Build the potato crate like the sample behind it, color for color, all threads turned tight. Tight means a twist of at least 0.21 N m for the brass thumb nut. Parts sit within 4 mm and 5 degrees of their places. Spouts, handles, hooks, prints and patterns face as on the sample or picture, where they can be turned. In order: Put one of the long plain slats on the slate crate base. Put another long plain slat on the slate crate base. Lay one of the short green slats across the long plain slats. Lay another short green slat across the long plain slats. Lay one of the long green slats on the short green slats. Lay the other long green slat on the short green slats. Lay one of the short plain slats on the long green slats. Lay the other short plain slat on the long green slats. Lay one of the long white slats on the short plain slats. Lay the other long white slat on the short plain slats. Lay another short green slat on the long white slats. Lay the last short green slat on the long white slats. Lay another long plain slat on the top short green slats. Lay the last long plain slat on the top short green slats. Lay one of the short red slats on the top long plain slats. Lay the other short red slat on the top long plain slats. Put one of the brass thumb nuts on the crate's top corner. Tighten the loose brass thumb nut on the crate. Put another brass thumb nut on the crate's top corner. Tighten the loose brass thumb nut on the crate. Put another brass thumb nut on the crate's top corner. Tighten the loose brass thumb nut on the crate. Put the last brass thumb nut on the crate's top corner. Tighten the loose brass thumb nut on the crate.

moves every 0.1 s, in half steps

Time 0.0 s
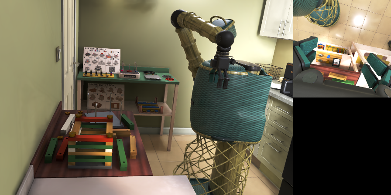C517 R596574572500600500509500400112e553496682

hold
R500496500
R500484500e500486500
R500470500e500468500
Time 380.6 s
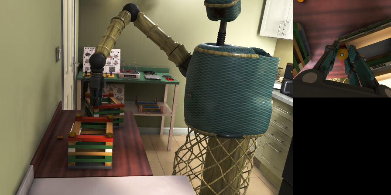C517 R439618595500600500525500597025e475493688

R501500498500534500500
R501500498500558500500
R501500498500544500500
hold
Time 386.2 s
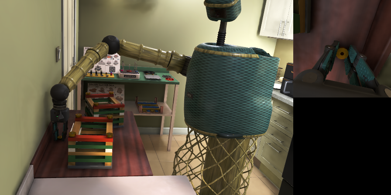C517 R402653555500600500400500494025e450543652

R501498498500500500474
hold
hold
hold
R500500500
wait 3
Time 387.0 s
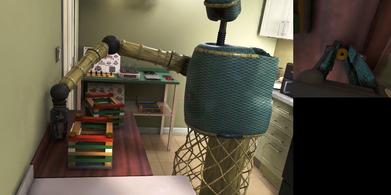C517 R402653555500600500400500494025e450543652

R500484500
R504470501500498500500
R510456508500490500500
R518446515500480500500e507462526
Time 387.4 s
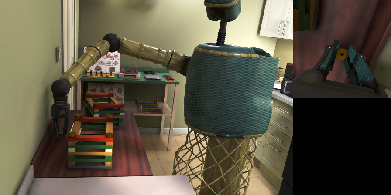C517 R403646557500600500401500489025e450540655

R526438521500472500500
R535436526500466500500
R538438529501464498500
R537440531501462498500
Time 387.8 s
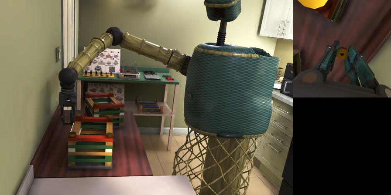C517 R411632562500600499407500464025e453531664

R539446532501462498500
R541448532503462499500
R543452533502462501500
R544456536500464500500
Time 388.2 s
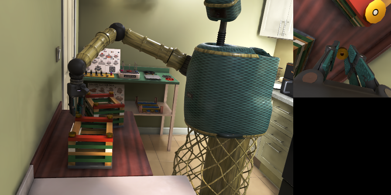C517 R420622569499600500421499438025e456524675

R545460538501464498500
R545462538501462498500
R546466536501462498500
R550470538501462498500
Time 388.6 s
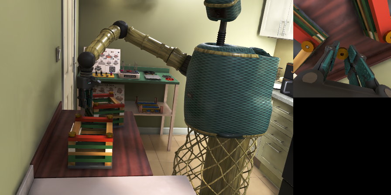C517 R430614578500600499442499419025e459521688

R551474540501462498500
R550478542502464501500
R552484543502464501500
R555486542501462498500
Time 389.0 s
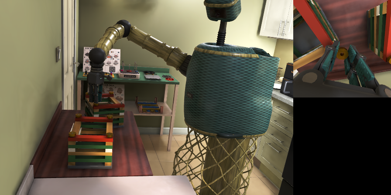C517 R442609587499600500467499406025e463519699

R557490543501462498500
R556492544501464498500
R557496547501464498500
R557500547501462498500
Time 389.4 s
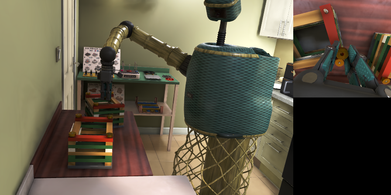C517 R454608597500600499495499400025e468521711

R557504547502464501500
R558506545502466501500
R549506540501470498500
R539506532501476498500
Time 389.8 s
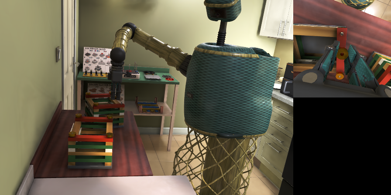C517 R466609606500600500520500402025e472523722

R528506521501484498500
R519504513500490500500
R512502509500494500500
R507500505502496501500
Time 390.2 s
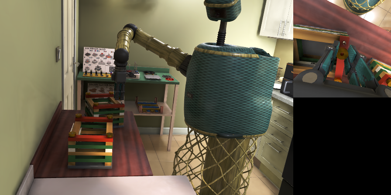C517 R470610609500600500527500404025e474525726

R504500501
hold
hold
hold
R513500500
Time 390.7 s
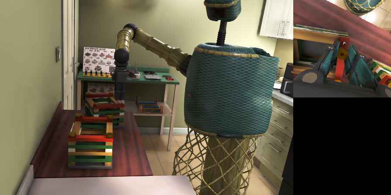C517 R470610609500600500527500404025e474525726

R525504503
R522512504
R512518502
R504520500499500497500
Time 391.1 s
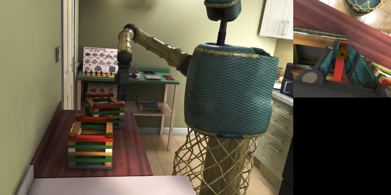C517 R474613610500600500527500404025e474525726

R501516498
R500508500500500500500
hold
hold
